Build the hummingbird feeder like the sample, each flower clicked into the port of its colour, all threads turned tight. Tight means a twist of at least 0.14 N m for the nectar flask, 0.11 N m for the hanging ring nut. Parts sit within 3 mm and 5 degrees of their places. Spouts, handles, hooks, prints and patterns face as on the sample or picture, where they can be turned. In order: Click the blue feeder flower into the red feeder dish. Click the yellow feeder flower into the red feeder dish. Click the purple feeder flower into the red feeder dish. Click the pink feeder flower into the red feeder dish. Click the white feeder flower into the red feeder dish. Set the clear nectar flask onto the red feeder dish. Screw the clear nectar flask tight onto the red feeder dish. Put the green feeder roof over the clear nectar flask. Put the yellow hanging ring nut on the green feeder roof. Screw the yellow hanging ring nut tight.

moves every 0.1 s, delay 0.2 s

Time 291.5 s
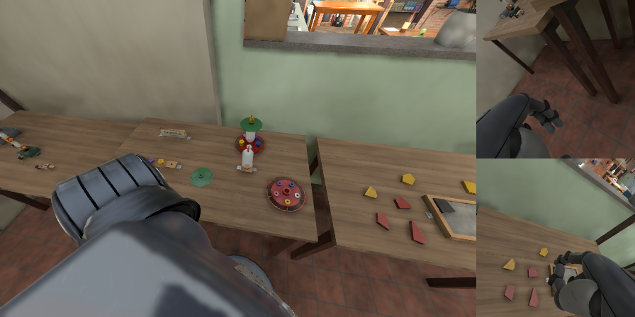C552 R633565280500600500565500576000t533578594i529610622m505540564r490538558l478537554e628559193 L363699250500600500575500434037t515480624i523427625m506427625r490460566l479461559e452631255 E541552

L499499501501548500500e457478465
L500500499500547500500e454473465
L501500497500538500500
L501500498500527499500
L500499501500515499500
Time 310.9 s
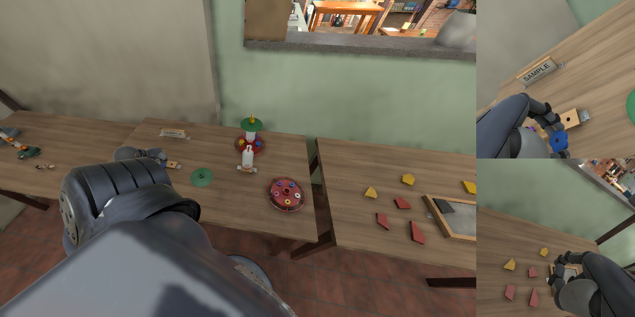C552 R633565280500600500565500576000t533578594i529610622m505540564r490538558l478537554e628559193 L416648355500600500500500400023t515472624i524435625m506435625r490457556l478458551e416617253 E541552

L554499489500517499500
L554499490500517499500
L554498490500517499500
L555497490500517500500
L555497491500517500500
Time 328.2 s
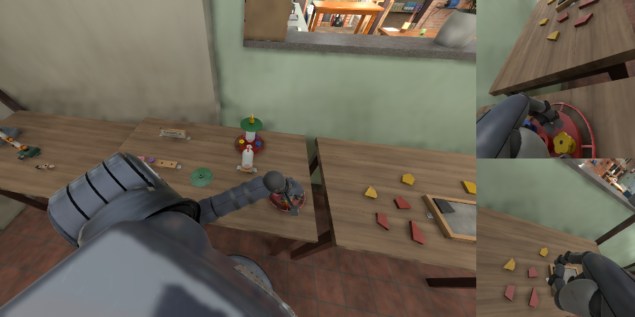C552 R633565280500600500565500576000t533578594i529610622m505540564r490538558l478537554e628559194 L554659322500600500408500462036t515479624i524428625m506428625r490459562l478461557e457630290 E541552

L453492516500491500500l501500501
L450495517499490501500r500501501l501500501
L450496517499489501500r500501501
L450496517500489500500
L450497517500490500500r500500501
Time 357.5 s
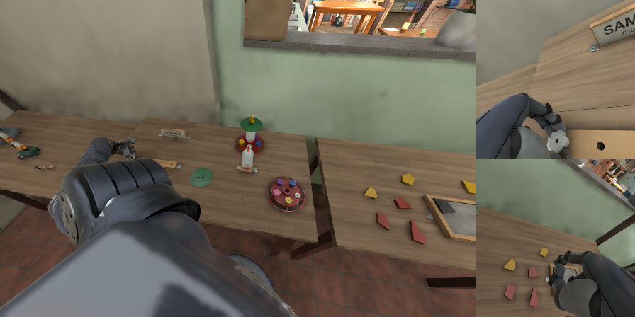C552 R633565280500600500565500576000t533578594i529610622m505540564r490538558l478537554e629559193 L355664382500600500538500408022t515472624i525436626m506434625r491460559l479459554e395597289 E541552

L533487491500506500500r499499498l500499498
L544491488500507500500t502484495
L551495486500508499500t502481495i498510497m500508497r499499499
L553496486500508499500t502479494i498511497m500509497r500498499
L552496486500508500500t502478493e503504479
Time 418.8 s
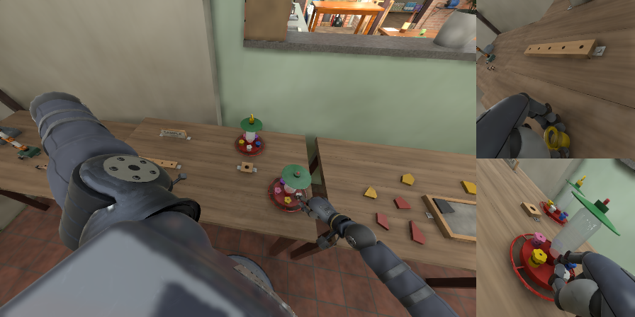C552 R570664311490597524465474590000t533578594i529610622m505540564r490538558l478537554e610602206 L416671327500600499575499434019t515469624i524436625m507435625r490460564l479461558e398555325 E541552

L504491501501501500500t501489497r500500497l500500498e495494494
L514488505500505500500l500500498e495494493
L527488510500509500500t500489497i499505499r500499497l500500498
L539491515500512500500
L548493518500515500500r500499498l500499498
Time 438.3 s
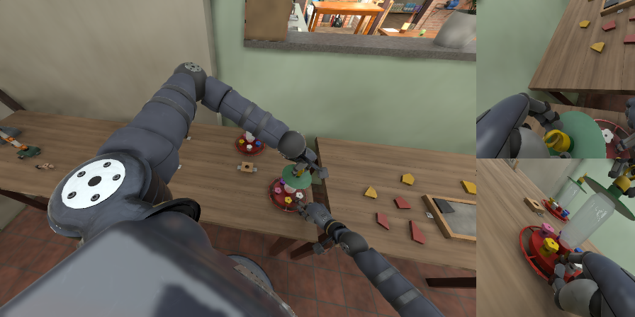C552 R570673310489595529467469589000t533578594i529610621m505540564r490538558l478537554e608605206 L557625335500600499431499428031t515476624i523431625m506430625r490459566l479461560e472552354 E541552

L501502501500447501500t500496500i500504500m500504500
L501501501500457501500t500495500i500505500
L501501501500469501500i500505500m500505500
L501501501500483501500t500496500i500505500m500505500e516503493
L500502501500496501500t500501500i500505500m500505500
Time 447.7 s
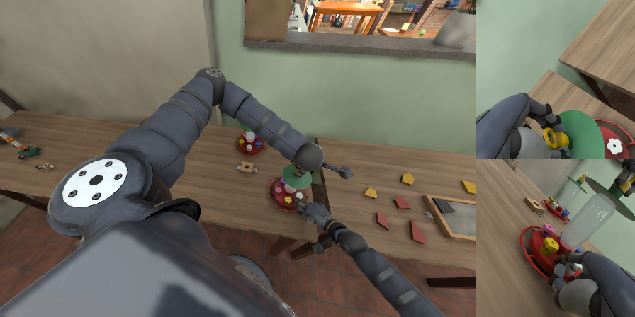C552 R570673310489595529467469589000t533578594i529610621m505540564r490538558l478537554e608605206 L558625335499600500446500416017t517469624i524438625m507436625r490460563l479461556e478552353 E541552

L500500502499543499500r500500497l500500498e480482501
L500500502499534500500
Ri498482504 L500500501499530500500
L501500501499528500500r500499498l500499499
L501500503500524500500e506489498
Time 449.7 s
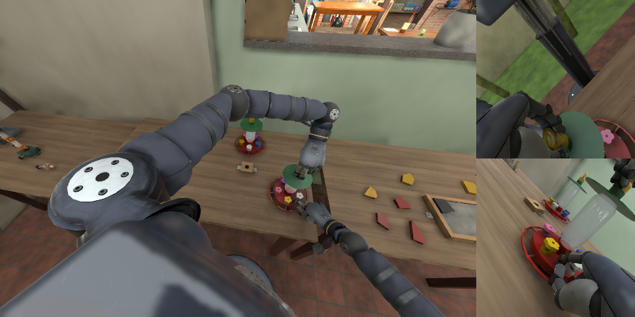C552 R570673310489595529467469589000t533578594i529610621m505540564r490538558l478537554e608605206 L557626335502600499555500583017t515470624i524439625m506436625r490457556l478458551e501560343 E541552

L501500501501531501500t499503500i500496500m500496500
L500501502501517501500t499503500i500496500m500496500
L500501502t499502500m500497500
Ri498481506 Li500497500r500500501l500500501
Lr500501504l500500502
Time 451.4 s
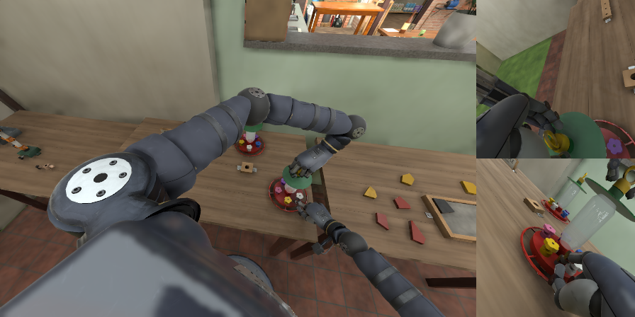C552 R570673311489595529467469589000t533578594i528609621m505540564r490538558l478537554e608605206 L557626335500600500592500539030t515475624i523430625m506431625r491460566l479461559e508559340 E541552

hold
Ri499483504
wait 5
Ri498483505
hold
hold
hold
hold
L501501502500489500500e498498502
L502501501500477500500
L501501502500464500500
L500501502500453500500e475507514
Ri499482505 L499501502500448500500
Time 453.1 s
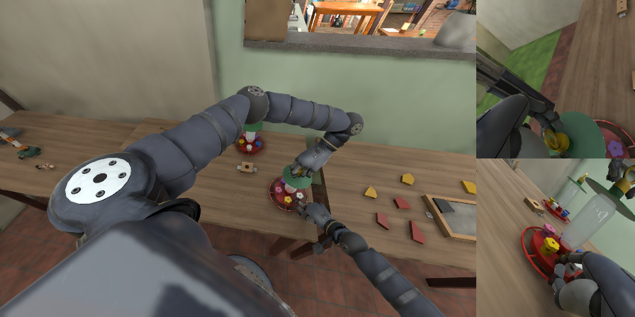C552 R570673310489595529467469589000t533578594i529610621m505540564r490538558l478537554e608605206 L558625335500600500584500554030t515475624i523430625m506431625r491460566l479461560e507559341 E541552

L499501501499448500500e460504519
L500501500499448499500
L500500500500448499500e451500518
L500501501500448500500
L500500501499448499500e453492512
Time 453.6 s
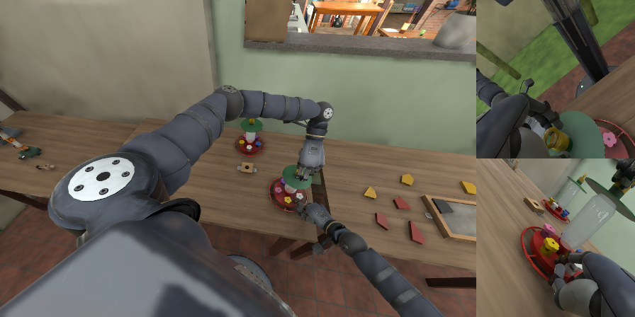C552 R570674310489595529467469589000t533578594i529610621m505540564r490538558l478537554e608605206 L558627335500600501498499600030t515475624i523430625m506431625r491459566l479461560e483562351 E541552

L500501500500448499500
L500500500500449499500e464480506
L501500500499457499500
Ri498482504 L501500500499467499500
L501501500500471500500e497478500
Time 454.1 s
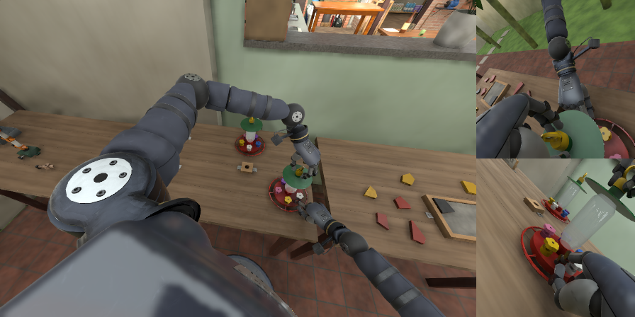C552 R570673310489595529467469589000t533578594i529610621m505540564r490538558l478537554e608605206 L558626335499600501423499563030t515475624i523430625m506431625r491459566l479461560e466556354 E541552

L501501501500472500500
L501500500499473500500e504481499
L501501500499474500500
L501501501500474500500
Ri498483505 L501501501500470501500
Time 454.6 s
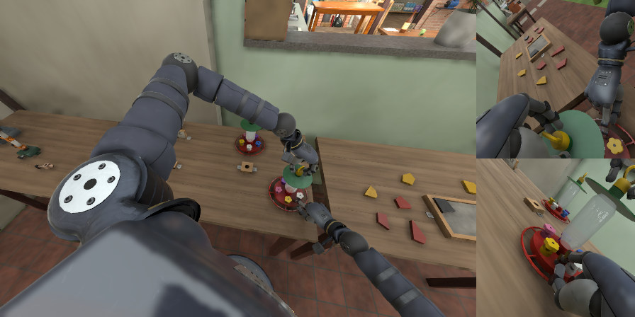C552 R570673310489595529467469589000t533578594i529609621m505540564r490538558l478537554e608605206 L557625335500600500401500513030t515475624i523430625m506431625r491459566l479461560e463545354 E541552

L501500502500463500500
L502501502500457500500e516516499
L503501502500452500500
L503501501500449500500
L502501501500447500500e544515491
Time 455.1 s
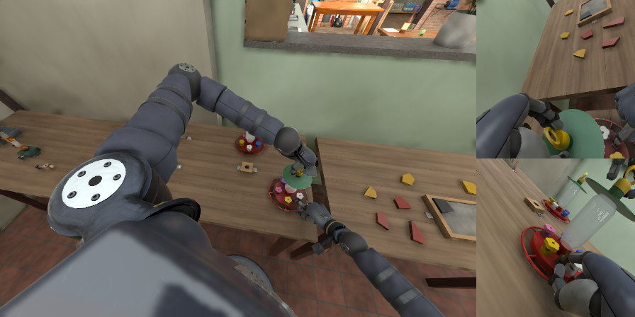C552 R570674310489595528467469589000t533578594i528610621m505540564r490538558l478537554e608605206 L558626335500600500416499445030t515475624i523430625m506431625r491459566l479461560e469554354 E541552

L502501501501447501500
L502501501500447501500e546514485
Ri499482505 L501502501500449501500t500496500i500503500m500504500e542509484
L500501501500459501500m500505500e534500486
L500501500500470501500t500496500i500504500m500505500
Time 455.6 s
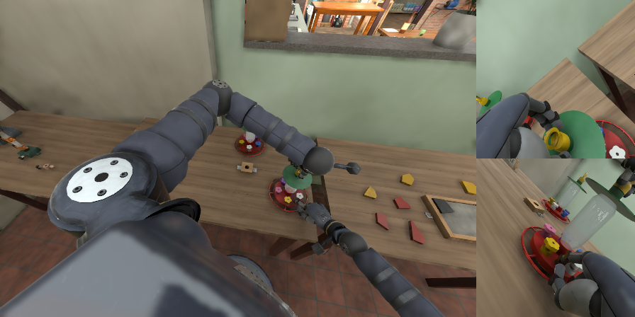C552 R570673310489595529467469589000t533578594i528610621m505540564r490538558l478537554e608605206 L558626335501600500489500401030t515475624i523430625m506431625r491459566l479461560e487560350 E541552

L500501501499484501500t500496500i500504500m500505500
L500501501499495501500t500501500m500505500
L501501502i500504500m501500500
L501501501500502500500m500499500
L501501501500510500500i500504500
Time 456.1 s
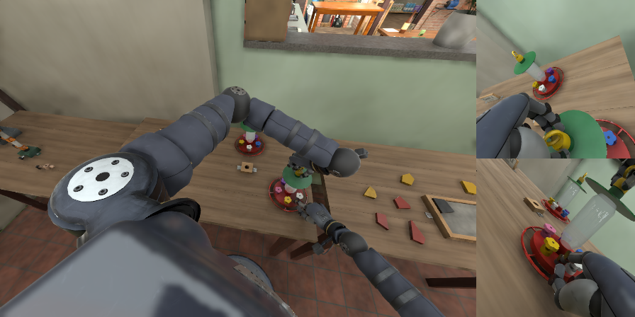C552 R570673310489595529467469589000t533578594i529610621m505540564r490538558l478537554e608605206 L558626335500600500535500406021t515473625i523436625m506438626r491459566l479461560e497562346 E541552

Ri498482504 L501502501500522500500t501489498i500504499m499506498r499500499l500500499
L501502501500535500500t502481495i499508497m500510496r499500497l500500497e479486511
L500501500500545500500
L500501500499550500500t501482494i498509497m500510496r500500497l501500497e463483514
L500501501499551500500t501481494r500500497l501499497
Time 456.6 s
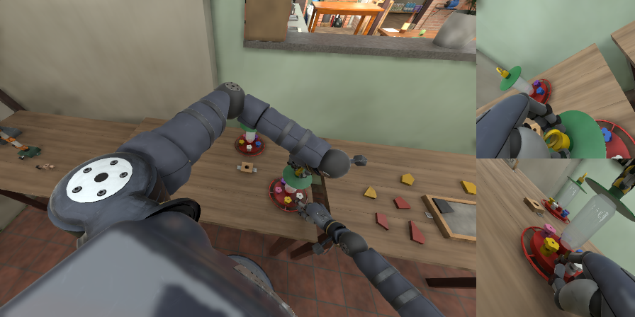C552 R570674310489595529467469589000t533578594i529610621m505540564r490538558l478537554e608605206 L558626335500600500504500400018t515471624i524438625m506438625r490460565l479461559e491559348 E541552

L500501501500551500500t501478492i498511496m499512495e456487511
L500501500500551500500t501476491i498513495m499513494r500500497l500500498
L500501501499550500500t501475490l500500498e466484504
L499501501499548500500m500513494r500499497l500500498
Ri498483505 L500501501499539500500r500499497l500499498
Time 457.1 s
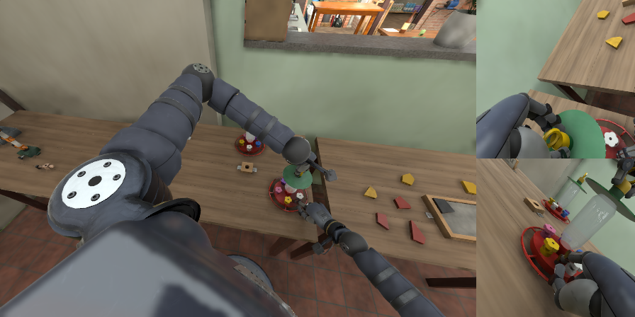C552 R570673310489595529467469589000t533578594i529609621m505540564r490538558l478537554e608605206 L558626335499600501422500438016t516469624i524438625m506439625r490460561l479460555e471551354 E541552

L500500501499529500500
L500501501499524500500e504479498
L501501501499523500500t499482494i498510497m500510496r500499499l500499499
L501501502499523500500t498484495i498509497m500509497e504493499
L501500502500522500500r500499499l500499499e495515502
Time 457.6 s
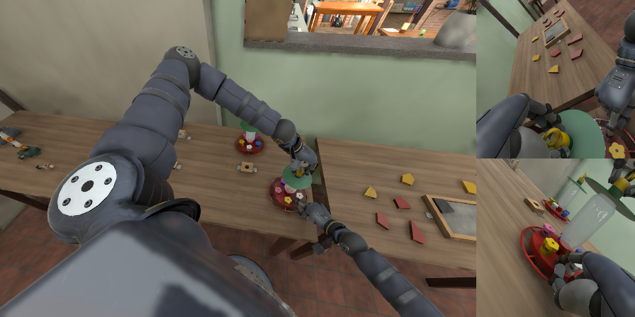C552 R570673310489595529467469589000t533578594i529610621m505540564r490538558l478537554e608605206 L557626335500600501400500500016t517469624i524438625m506439625r490459557l478459552e465541354 E541552

L500500502500522500500r500499499e491529503
L500501502500523500500e493535503
L500500501500524500500e495535501
L500501501500532500500e504541498
L500501502500541501500
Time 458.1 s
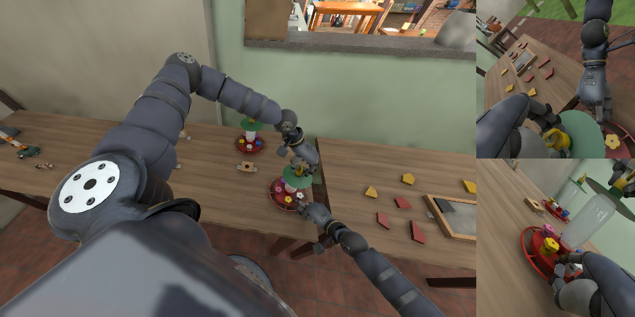C552 R570673310489595529467469589000t533578594i529610621m505540564r490538558l478537554e608605206 L558626335500600501409500541017t516470624i524438625m506439625r490458556l478458551e464548355 E541552

L500501502500547501500
L501501502500550500500t499482494
L501501502500544500500t499483494
Ri498482504 L500501502500533500500t499481494i498510497m500510496
L500500502500520501500t499478492i498512496m500511495
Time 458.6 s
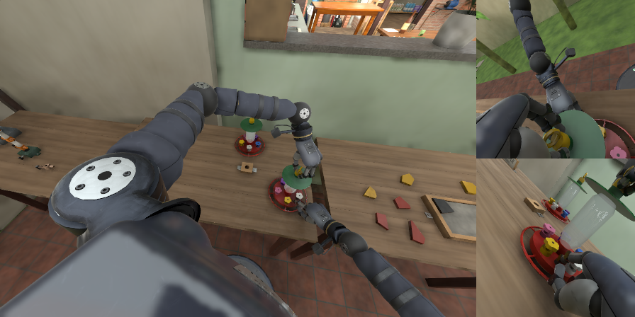C552 R570674310489595529467469589000t533578594i529610621m505540564r490538558l478537554e608605207 L558627335501600500469500595016t516470624i524438625m506439625r490457556l478458551e479564352 E541552

Lt498482494i498509497m500509496
hold
L500500501501500500500t499481494i498510497m500510496
Ri498482505 Lt499478492i498512496m500511495
Lt500475490i498513495m500513494
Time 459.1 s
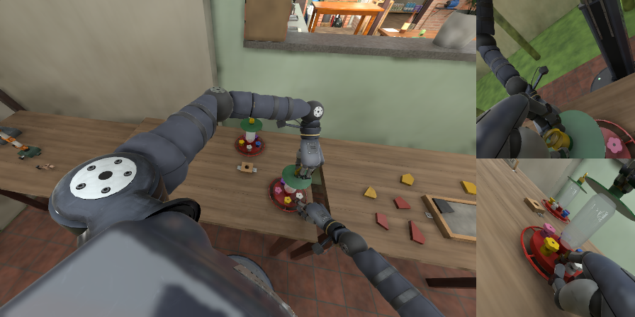C552 R570674310489595528467469589000t533578594i529610621m505540564r490538558l478537554e608605206 L558627335500600500492500600016t515470624i524438625m505439625r490457556l478458551e484564350 E541552

L500500502500504500500e505495500
L500500502500510500500
L500500502500517501500
L500500503501523501500
L501501502501526500500
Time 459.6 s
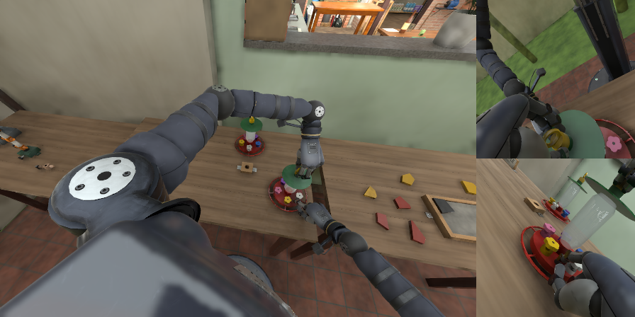C552 R570673310489595528467469589000t533578594i529611621m505540564r490538558l478537554e608605206 L557626335501600500499500600016t515469624i524438625m505439625r490457556l478458551e485563350 E541552

Ri498481505 L501501502501527500500t499479492i498511496m500512495
L501500502501527501500t500476491i498513496m500513495
Ri497480506 L501500502500527501500e521495489
L500500502500527500500
L500501502501527500500t497476490i497513495
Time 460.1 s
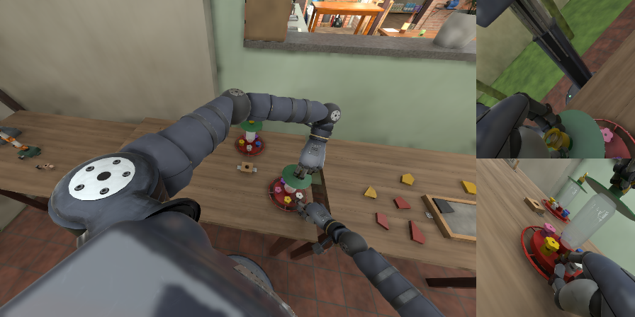C552 R570673311489595528467470589000t533578594i529611621m505540564r490538558l478537554e608605206 L558626336501600500544500590016t516469624i524438625m505439625r490457556l478458551e497563345 E541552

Ri497480505 L500501502501523500500
Ri498479505 L500501503501518501500
L499500503501511501500t492476491i498515495
Ri498480505 Le502495500
Ri497480505
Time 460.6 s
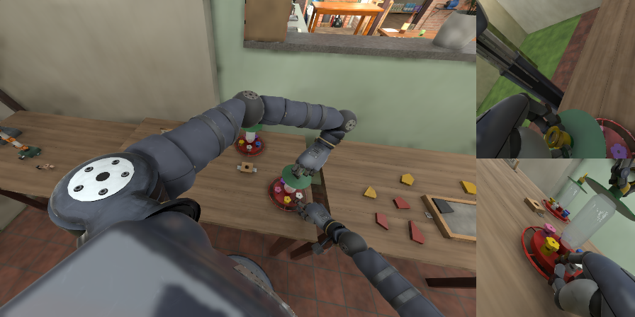C552 R570674311489595529467469589000t533578594i529611621m505540564r490538558l478537554e608605207 L558627335500600499579500561015t521468624i523437625m504441625r490457556l478458551e505562341 E541552

Lt490476490
Lt495479492i498513495m501510495
Lt495490497i499506498m501504498
Ri497479505 L499501504t500501500i500499500m500499500
Lt500502500i500498500m500498500
L499501504t500503500i500497500m500497500
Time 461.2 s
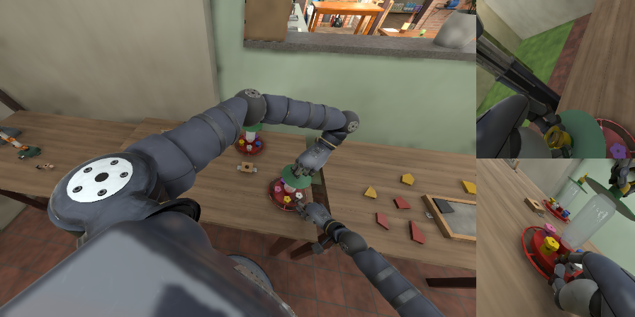C552 R570673311489595528466469589000t533578594i529611621m505540564r490538558l478537554e608605207 L558626335500600500580500560015t521469624i524437625m504441625r490457556l478458551e506561341 E541552

R502509498i496478505 Lt499503500i500496500m500497500
R501505501 Lt498509500i500491500m500490499r500502502l500501501
R500502504 L502500501t496509500m501488499r500502506l501502505
R501500505 L502499500t496506500m502491500l500501504
R502494502i498484502 L501489499500497500500t497503500m502497500l501502504
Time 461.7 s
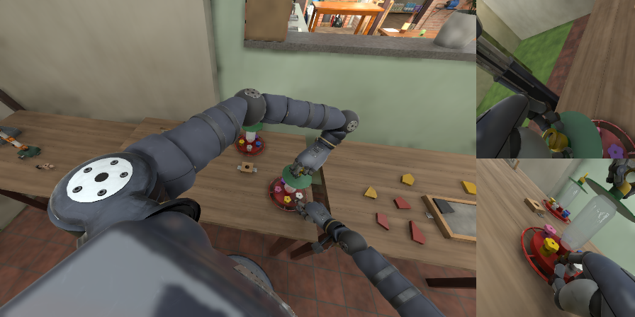C552 R569673311489595528466470589000t533578594i528607622m505540564r490538558l478537554e608605207 L557626336500600500580500560027t520474624i524431625m504433625r490458556l478458551e506560341 E541552

R503488497i498487502 L500476500500493500500t498501500r500500502l501502503
R503484495 L498464499500488500500r500500502l501501503e489481509
R502482495i501509499 L496456497500485500500r500500502e486469511
R502481493i502516497e502498497 L488459492499485500500r500500502e477471513
R503480490i502516497e505492488 L478468486499486500500r500500502l500500501e467481517
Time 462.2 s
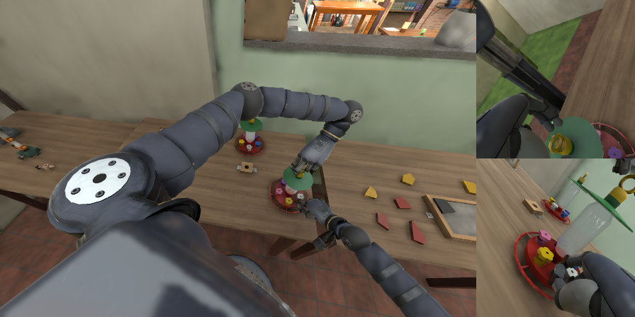C552 R570666311491596525466474590000t533578594i526589626m505540564r490538558l478537554e609603205 L557614336500600501572500569040t516481624i524426625m506425625r490460563l479461558e501552344 E541552

R505480483i502512497e509488481 L475479485500488500500r500500502l500500501e467489515
R509481474e512485474 L480487488500491500500l500500501
R512484466e512482467 L489494492499495500500
R514486463e511479465 L497498496
R512490468e508481471
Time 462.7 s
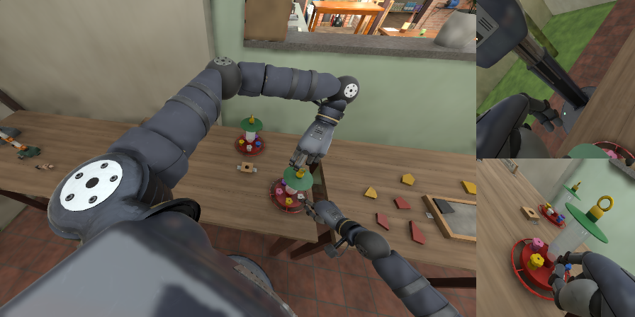C552 R573657303491597524466474590000t533578594i529609622m505540564r490538558l478537554e613599197 L548601330500600501556499583040t516481624i524426625m506425625r490460566l479461559e489546349 E541552

R508493478e505485479
R503496489e503491489
R501499496
hold
R500500500
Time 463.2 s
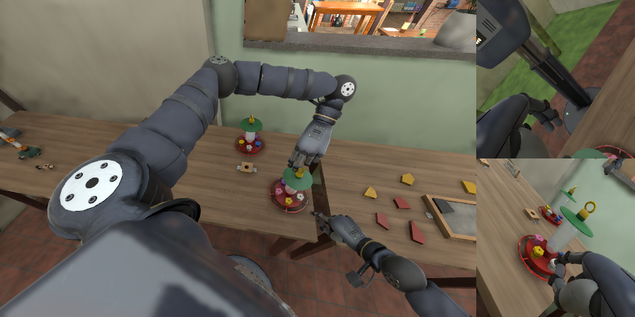C552 R577652289491596525466474590000t533578594i529610622m505540564r490538558l478537554e616591184 L547601329500600500555500584040t516481624i524426625m506425625r490460566l479461559e487546350 E541552

hold
hold
hold
L499499499
hold
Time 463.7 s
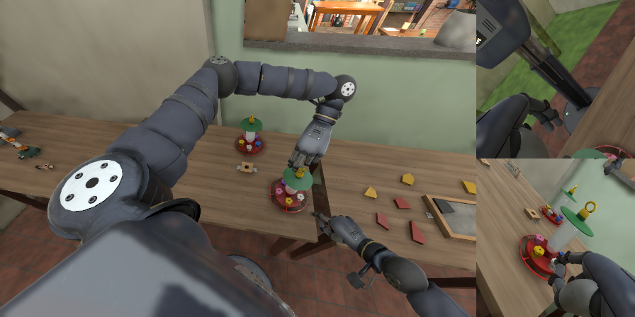C552 R578652289491597524466474590000t533578594i529610622m505540564r490538558l478537554e617591184 L547601329500600500555500584040t516481624i524426625m506425625r490460566l479461559e487546350 E541552

hold
hold
R497505509 L507505503500498500500
R493510520 L514511506500496500500
R490515532500501500500 L522518510500495500500
R489519539 L526525512500493500500
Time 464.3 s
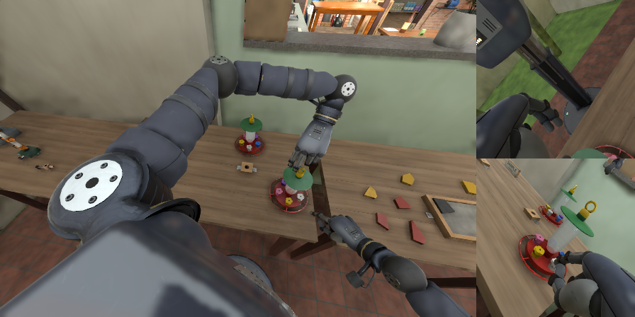C552 R577652291491597524466474590000t533578594i529610622m505540564r490538558l478537554e617592185 L548601329500600500554500584040t516481624i524426625m506425625r490460566l479461559e488546350 E541552

R489526536 L520534509500493500500
R492530528 L511538505501494500500t499497500i500503500m500503500e511517494
R495527515 L504534501501496499500m500504500e505514497
R498521504 L501526499t500498500i499501500m500501500e502512498
R500512499 L499520499t501489498i499505499m500504499r500500498l500499499
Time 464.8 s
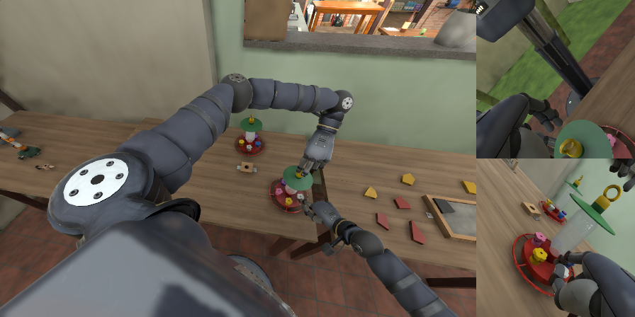C552 R571666308491597524467474591000t533578594i529610622m505540564r490538558l478537554e609604203 L558618334500600500543500590037t515479624i524427625m506427625r490460566l479461559e497556345 E541552

R500504499 L500513500500500500500t500498500i500502500m500501500r499500500l500499500
L500507500t501491498i500506499m500505499r500500498l500500499
Lt500504501i500498500m500499501r500500501l500500501
Lm500499501
Lt499506502i500497501
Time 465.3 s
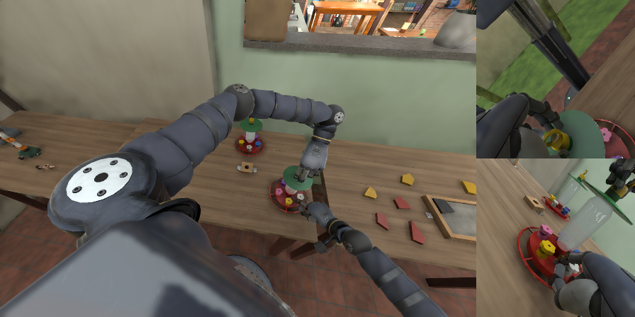C552 R571670309491597524467474591000t533578594i529610622m505540564r490538558l478537554e608605204 L558626334500600500543500590027t515473623i524432625m506430624r490460565l478461559e498560345 E541552

R500501500 Lt500498501i500503501m500504501
R500505499 Lt500495500m500505500
R500509498 Lt500493500i500505500m500505500
R501511498 Lt500494500i500506500m500506500
R501510498 Lt500495500i500506500m500505500
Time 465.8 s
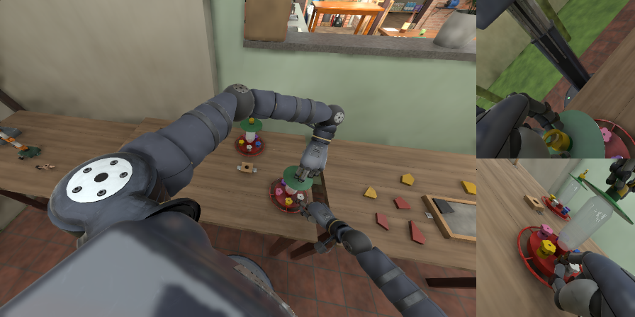C552 R571672309491597524467474591000t533578594i529610622m505540564r490538558l478537554e608605204 L558626334500600500543500590025t515473625i523433626m506434626r490460566l478461560e498560345 E541552

R501511497 Lt500500499i500502500m500503500
R501512498i499497501 L500501501t501486496i499506498m500505497r500500499l501500499
R501511498 Lt502473491i498511496m500510495r500500497l501500497
Lt504465485i498515494m499514493
Ri499490504 Lr500500497l501500497
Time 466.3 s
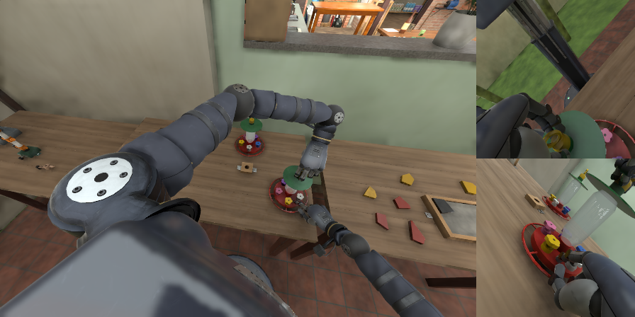C552 R572674309490596527467471590000t533578594i529617619m505540564r490538558l478537554e608605205 L558626334500600500543500590019t515471625i524437626m506438626r490460566l479461559e498560345 E541552

Ri499488505 Lt503467486i498517494r500500497
Ri499487505 Lm500515493l500500498
Ri499486505 Lr500500497l500500498
Ri498485506 L501501501
Ri498485506 L501501501i496515494r500499497l500499498
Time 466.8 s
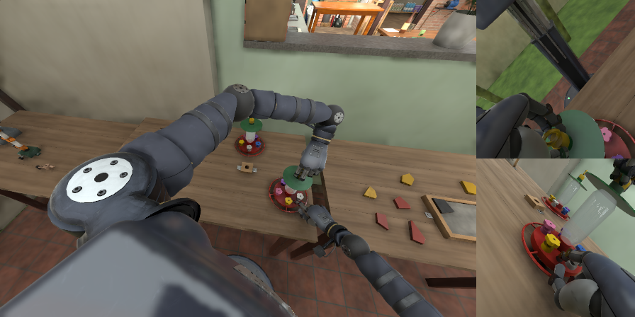C552 R572675308489595528467470590000t533578594i529617618m505540564r490538558l478537554e608605205 L558626334500600500543500590015t515468624i525438625m505438625r490460561l479461555e498560345 E541552

Ri498484506
Ri499486505
Ri499485505 Lt504468486r499499498l500499498
Ri499484505
L501501501500502500500
Ri498484505 L501501501500506500500r500498499
L501500501500512500500
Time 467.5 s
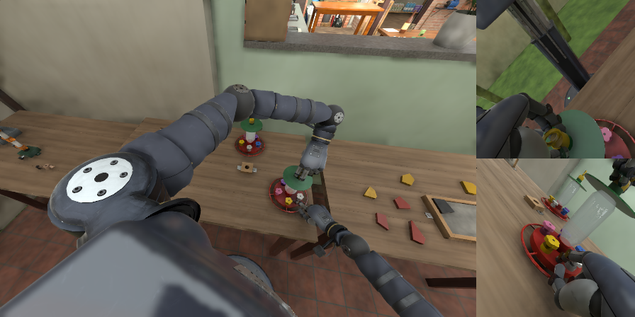C552 R572674309489595528467470590000t533578594i529614619m505540564r490538558l478537554e608605205 L558627334500600500543500590015t515469624i525438625m506438625r490458556l478459551e498560345 E541552

Ri498484506 L501500500501517500500
Ri498483506 L501500501501520500500
Ri498482506 L501500501500521500500e515495492
Ri498480506 L500500501500519501500t498468486i496518493m500513494
Ri498479506 L500500501501515501500
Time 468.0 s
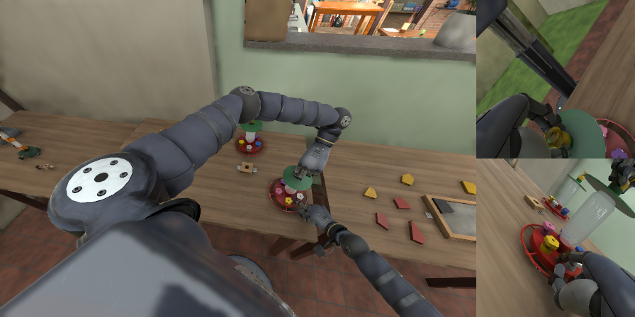C552 R571674309489595528467470590000t533578594i529614620m505540564r490538558l478537554e608605205 L558627334501600500563500577015t520468624i524437625m505439625r490457556l478459551e503560343 E541552

Ri497478506 L500500502501509500500t494469486m500511495
L499500502500504500500
Ri497477506
Lt492469486
Ri497477506
